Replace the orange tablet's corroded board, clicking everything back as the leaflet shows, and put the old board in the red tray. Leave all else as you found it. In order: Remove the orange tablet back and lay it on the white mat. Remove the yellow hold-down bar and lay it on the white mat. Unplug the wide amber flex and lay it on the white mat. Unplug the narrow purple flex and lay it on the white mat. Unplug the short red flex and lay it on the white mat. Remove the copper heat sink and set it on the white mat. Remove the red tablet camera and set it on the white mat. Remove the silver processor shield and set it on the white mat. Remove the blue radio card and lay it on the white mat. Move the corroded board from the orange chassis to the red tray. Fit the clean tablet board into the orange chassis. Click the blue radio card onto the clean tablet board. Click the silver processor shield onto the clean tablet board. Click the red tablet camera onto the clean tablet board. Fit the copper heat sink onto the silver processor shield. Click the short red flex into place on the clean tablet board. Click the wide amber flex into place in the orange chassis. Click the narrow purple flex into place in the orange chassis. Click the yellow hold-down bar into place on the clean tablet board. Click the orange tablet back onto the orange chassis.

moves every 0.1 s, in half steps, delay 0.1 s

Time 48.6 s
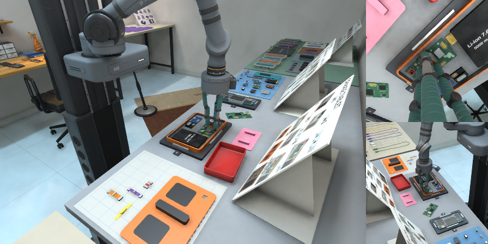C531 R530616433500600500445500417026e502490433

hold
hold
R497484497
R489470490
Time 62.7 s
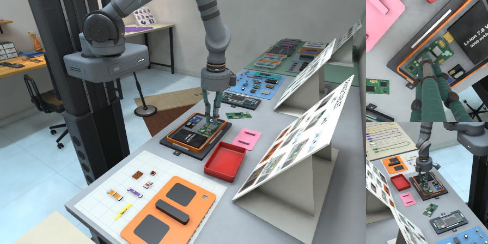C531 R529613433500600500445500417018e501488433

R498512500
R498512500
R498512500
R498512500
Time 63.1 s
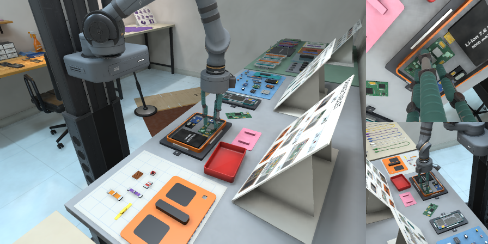C531 R529615433500600500445500417039e502489433

R500510500
R501508498
R503506497
R502506500
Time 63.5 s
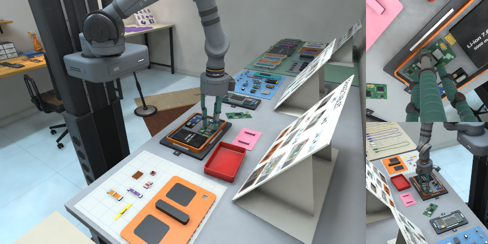C531 R529618433500600500445500417039e503491433

R502506500
hold
hold
hold
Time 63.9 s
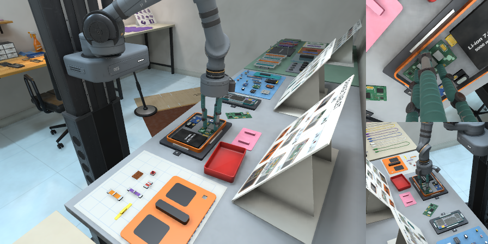C531 R529618433500600500445500417039e503492433

R502500500500498500461
hold
hold
hold
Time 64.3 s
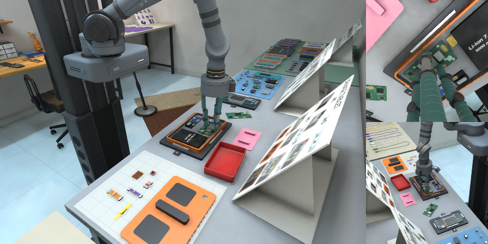C531 R529619433500600500445500416034e503492432

hold
hold
hold
hold
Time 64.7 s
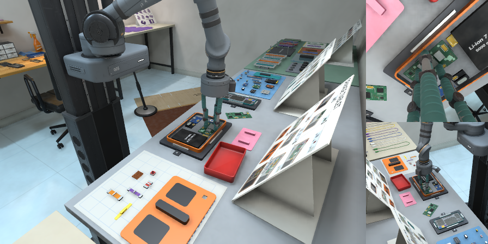C531 R529619433500600500445500416033e503492433

R500500502
R503500503
R505498505
R505494503
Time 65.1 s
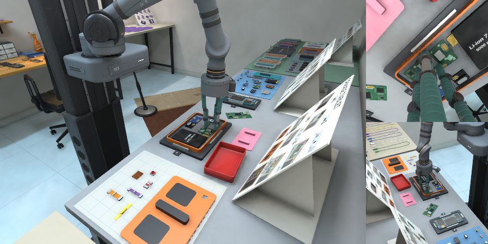C531 R530619433500600500445500416033e503492433

R502490501
R500490500
R495492497
hold
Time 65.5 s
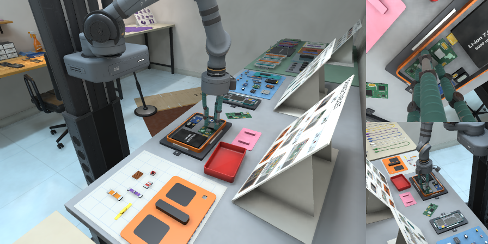C531 R530617433500600500445500416033e503491433

hold
hold
R500486498
R492470494
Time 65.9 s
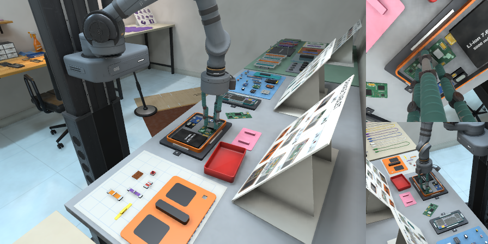C531 R529616433500600500445500416033e502490433

R467462473500502500500
R439462450
R419472435
R409482427
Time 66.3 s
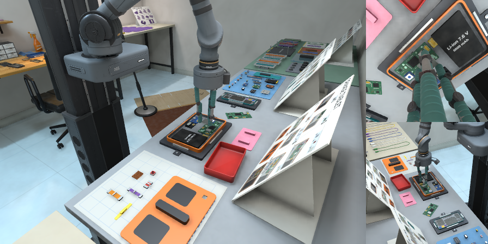C531 R521608426501600500445500417033e495483429

R404492422500502502500
R404500422
R406508423500502502500
R406514423500502502500
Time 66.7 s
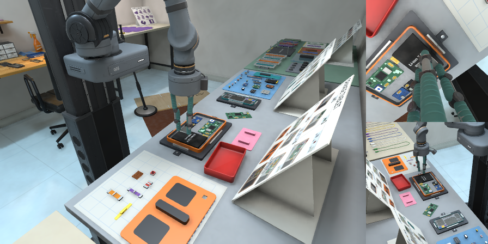C531 R500607409500600500444500417033e481478416

R407522425
R409532427498502500500
R426544439498504500500
R444550455
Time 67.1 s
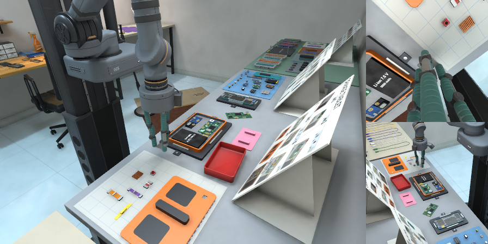C531 R481613393500600500443500418033e470481401

R472542476
R491530490
R500520498
R500514500
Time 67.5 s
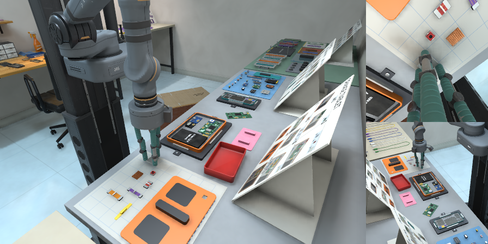C531 R475621388500600500442500419033e468489393

R502508500
hold
hold
R500500500500500500510
R500500500500500500508
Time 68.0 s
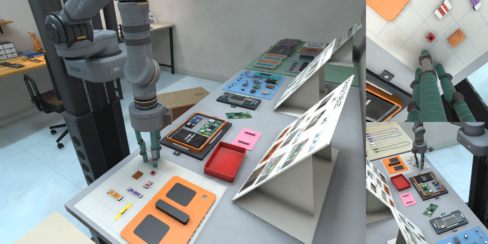C531 R475623388500600500442500419033e467491394

hold
hold
R500498500
R500496500
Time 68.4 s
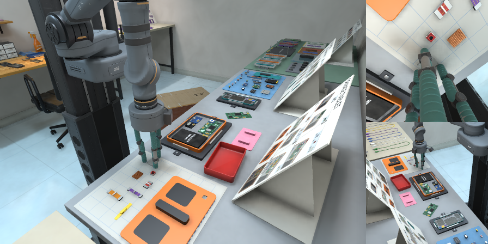C531 R475623388500600500442500418041e467491394

R500482502e468490520
R505466505500502500500
R522448524500512500500
R546444547500524500500
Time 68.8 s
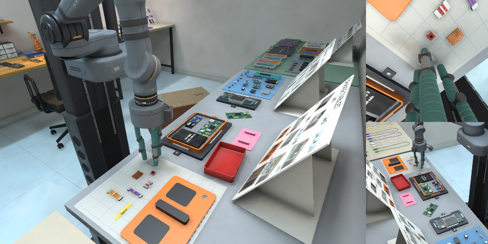C531 R476619389500600500442500419041e463488397

R571454568500536500500
R583466581500544500500
R588476588500548500500
R590484588502548500500
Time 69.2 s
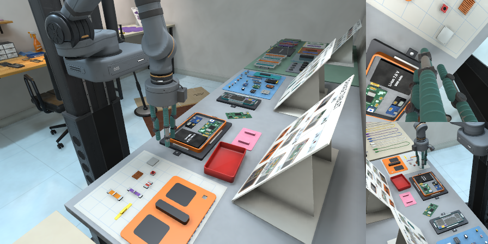C531 R489609402500600499424500436041e468480410

R591492590502548500500
R591498590500548500500
R588502588500548500500
R588508588501548498500
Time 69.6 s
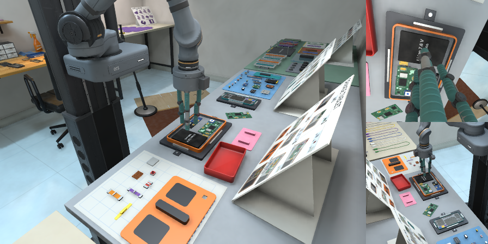C531 R508606421499600499406499467041e481480423

R583514581501546498500
R572520570500538498500
R550524548500526498500
R529524528501516498500
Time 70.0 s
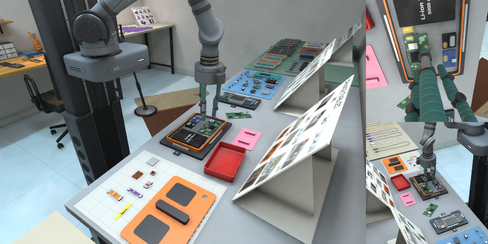C531 R525609439499600500400499499041e493486435

R511514510
hold
R500500500
R500500500500500500500
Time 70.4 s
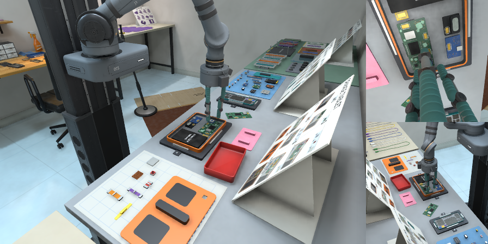C531 R529612442500600500400500506041e497489438

hold
hold
R500508500500500500487
R500514500
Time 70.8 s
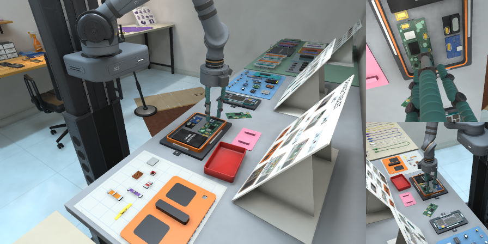C531 R529612442500600500400500507041e497489438

R502518500
R500518498
R500518500
R500514500
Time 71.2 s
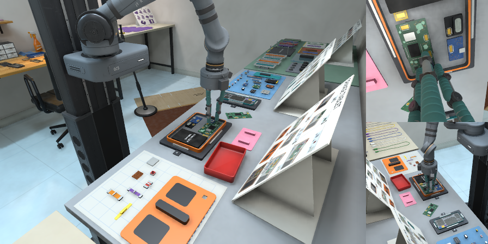C531 R529616442500600500400500507028e499492438

R500510500
hold
hold
R500498500
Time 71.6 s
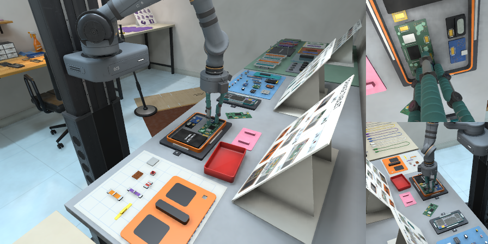C531 R529618442500600500400500507028e500494438

hold
R500500500500498500500
R500500500500498500472
hold
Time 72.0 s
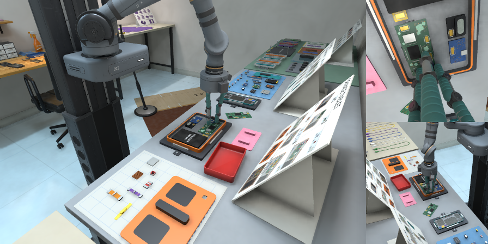C531 R529618442500600500400500506028e499493438

hold
hold
hold
hold
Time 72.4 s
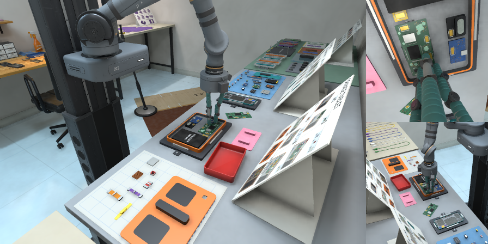C531 R529618442500600500400500506019e499493438

hold
hold
R500498500
R500494500
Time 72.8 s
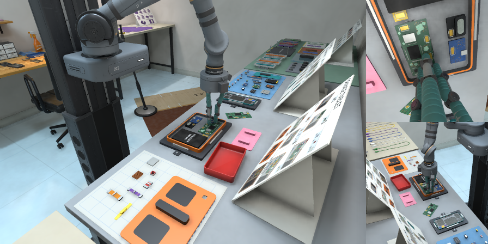C531 R529618442500600500400500506019e499493438

R500484500
R500474500
R498478500
R500488500
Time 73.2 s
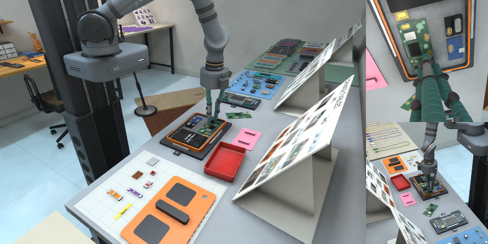C531 R529614442500600500400500506019e498491438

R500498500
hold
hold
R497486497
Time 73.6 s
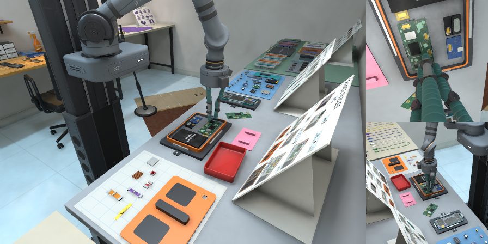C531 R529613442500600500400500506019e498490438

R491472486
R472468457500502500500
R450474427500504500500
R437482406500504500500
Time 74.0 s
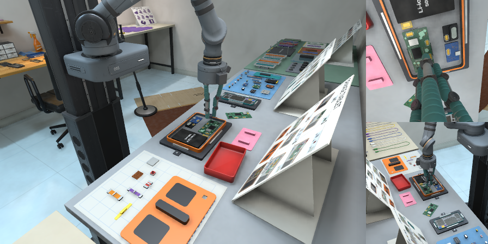C531 R525608436500600500400500507019e494486435

R429490397500504502500
R428498395500506502500
R428504396
R428510395498504500500
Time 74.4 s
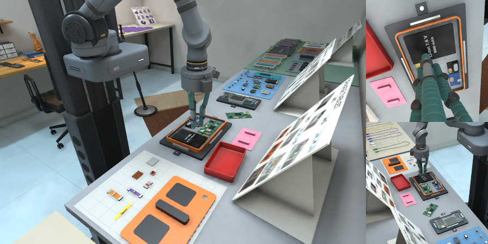C531 R511606414500600501401500510019e483481420

R428514395498506500500
R428522395
R434532400500504500500
R443542415500504500500
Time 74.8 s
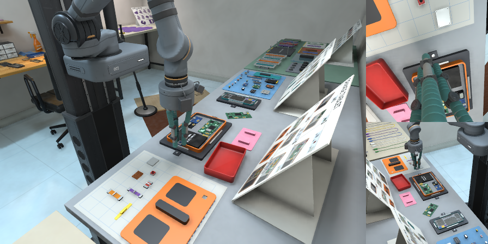C531 R495610392500600501401500513019e473483405

R456548434498504500500
R475544463
R492534483e501532485
R499524496
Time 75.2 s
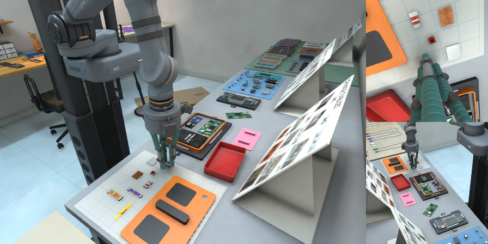C531 R487620380500600501401500515019e469491392

R500516500
R500508502
hold
hold
R500502500500500500510
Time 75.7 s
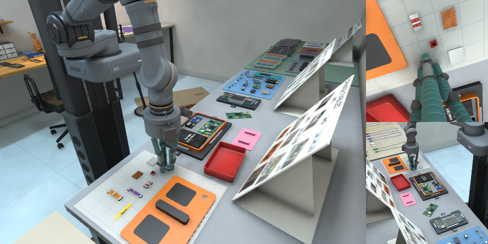C531 R487622379500600500401500515019e469494392

R500500500500500500508
hold
hold
R500498502
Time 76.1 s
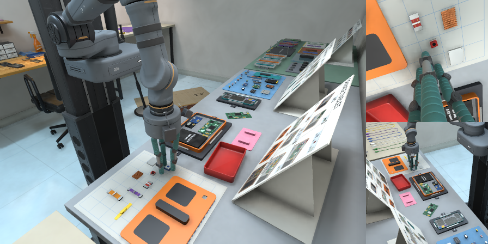C531 R487622379500600500401500515027e469494392

R500494500
R502482500
R503466505500498500500
R520450526500490500500
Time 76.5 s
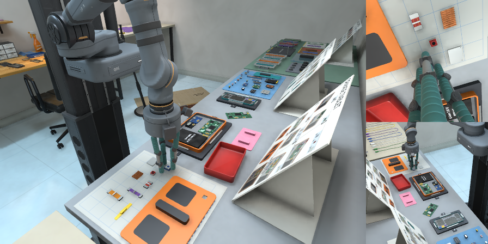C531 R487621379500600500401500515027e468492392

R540442550500482500500
R558450575500474502500
R572464590500466502500
R578480597500464502500
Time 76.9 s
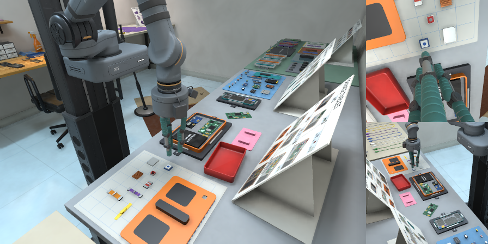C531 R495609389501600500400501503027e470483402

R578492597500464500500
R578502599502464500500
R576510595502464500500
R572520588502466500500
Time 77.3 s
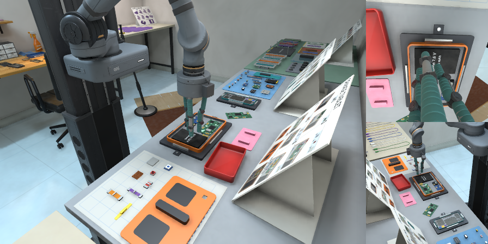C531 R511607410500600499403500476027e482482416

R563528576500472500500e547532551
R540532550500482500500e532532534
R520530526501490498500e524528515
R508520508
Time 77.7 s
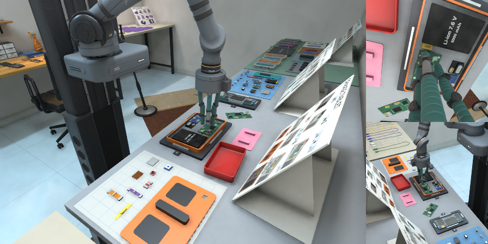C531 R524612426499600499410499457027e493489427

hold
hold
hold
hold
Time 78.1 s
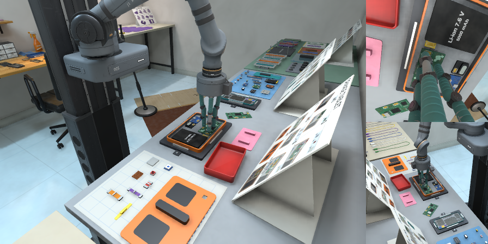C531 R525615427500600500411500455027e495491428

R500508498
R498516500
R500516500
R500512500
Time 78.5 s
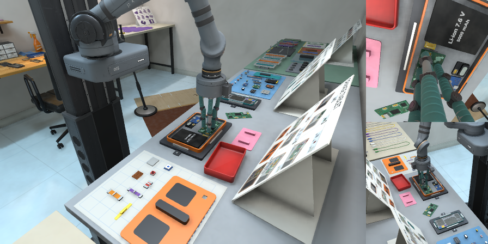C531 R525617427500600500411500455027e495492427

R500508500
hold
R500500500
hold
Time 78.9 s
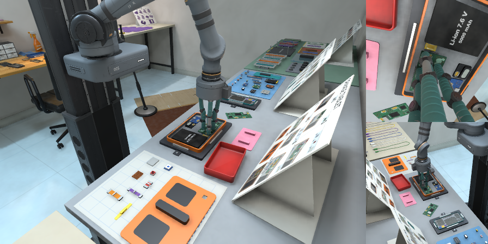C531 R525618427500600500411500455027e496493427

R500500500500498500473
hold
R500500500500500500500
hold
hold
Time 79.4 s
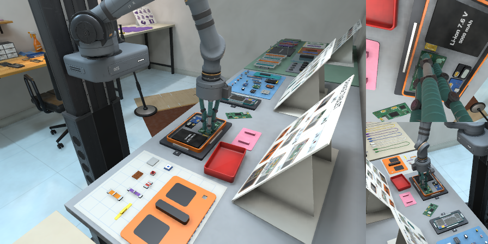C531 R525618427500600500411500455018e496493427

hold
hold
hold
hold
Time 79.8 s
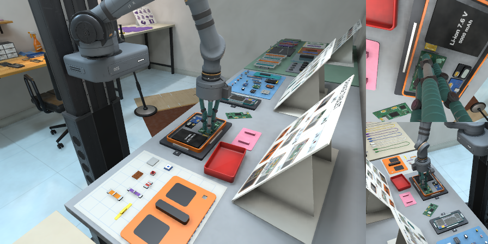C531 R525618427500600500411500455017e496493427

R500494500
R500488500
R500480500
R500474500
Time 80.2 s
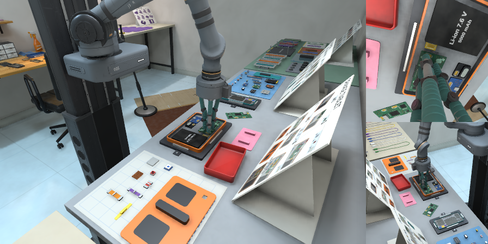C531 R525617427500600500411500455017e496492427

R500480500
hold
hold
hold
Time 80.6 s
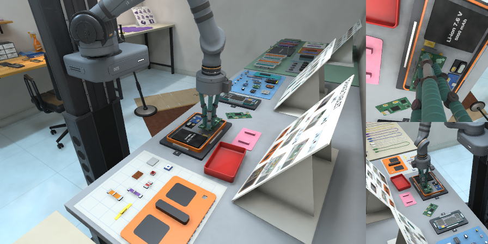C531 R525613427500600500411500455017e494489428

R501488494
R502476481
R506472454500498500500
R513474425500496500500
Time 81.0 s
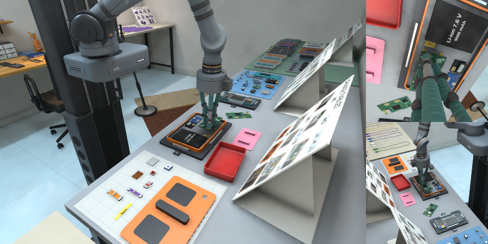C531 R525611426500600500411500455017e493488426

R516484402500494502500
R519494387500494500500
R518502383498494500500
R518506385498494499500
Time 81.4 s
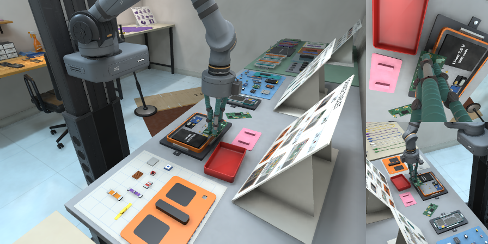C531 R528607406500600501413500451017e492488414

R517512395498494499500
R516516408498496499500
R511516434498496499500
R507514459
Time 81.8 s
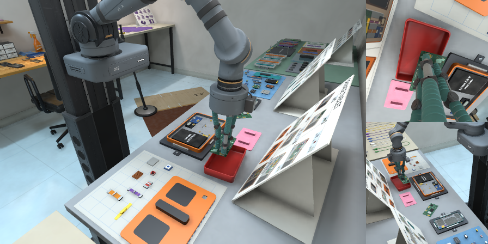C531 R532610383500600501415500448017e493496401

R504508483
hold
hold
hold
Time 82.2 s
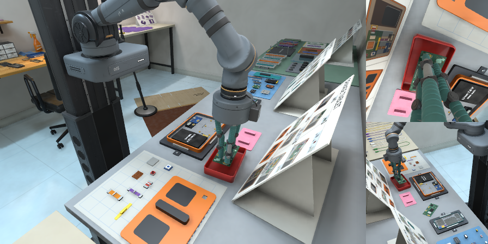C531 R533611378500600500415500447017e493499399

R500512502
R500524502
R500534502
R502534501
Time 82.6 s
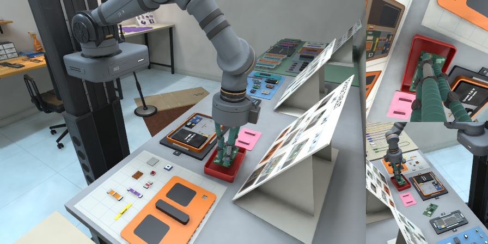C531 R533614378500600500415500447017e494501398

R500528502
R500520502
R500516500
R500512500
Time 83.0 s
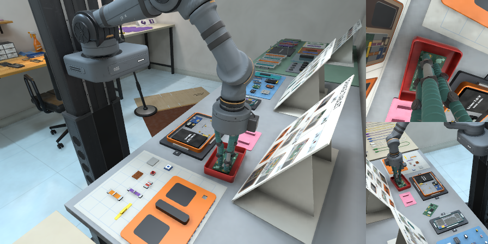C531 R533620378500600500415500447017e496505398

hold
R500504500
hold
hold
R500502500500500500513
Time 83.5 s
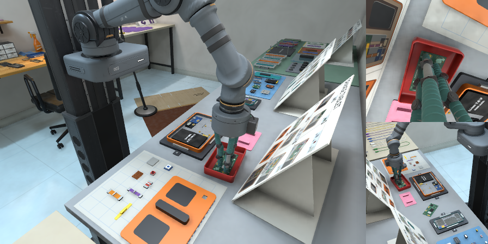C531 R533621378500600500415500447017e496506398

R500500500
R500498500
hold
R500498500
